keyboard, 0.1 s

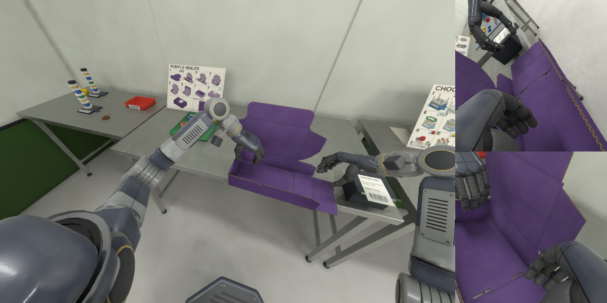R 336 412 319, -37 93 -2, -27 -9 96, 42, tips 15 19 125, 21 75 126, 4 75 125, -13 76 122, -28 78 109. L 76 428 414, 2 99 10, -97 0 24, 42, tips 15 -18 124, 21 -75 125, 4 -76 125, -12 -76 121, -27 -79 109. Base. Head 17 43. Camera 1336, 0 68 73, 100 0 0

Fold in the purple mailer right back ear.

R> d16 f5 w11 e6 j4 L> d11 f17 k1 z8 thumb 0 3 0 index 0 -3 0 middle 0 -2 0 ring 0 -3 0 little 0 -3 0
